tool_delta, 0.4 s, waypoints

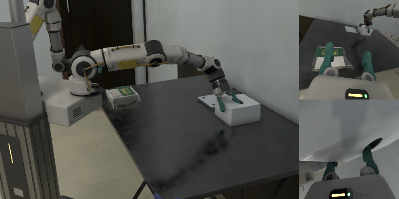R 325 607 1451, 35 77 -53, 93 -21 31, 61. L -258 487 1692, 99 15 4, 4 -1 -100, 72. Camera 673, -1 36 93, 100 4 0

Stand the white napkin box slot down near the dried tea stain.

R468503476505494487490 L500500500500500500500
